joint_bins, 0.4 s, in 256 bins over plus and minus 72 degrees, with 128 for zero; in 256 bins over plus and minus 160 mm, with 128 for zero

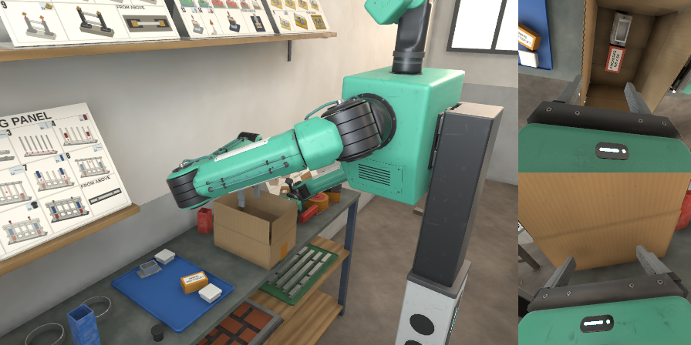R joints 30 34 -64 67 142 -57 63, 522 -97 865, -3 98 -22, 100 3 0, 110. L joints 63 31 -82 108 66 -91 77, 505 83 1025, 0 0 -100, 4 -100 0, 76. Torso joints 834. Base. Camera -259 977 1619, 58 -72 -39, -78 -63 1

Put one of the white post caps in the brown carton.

128 128 128 127 128 128 128 255 125 151 128 141 128 133 119 177 129 128 128 128
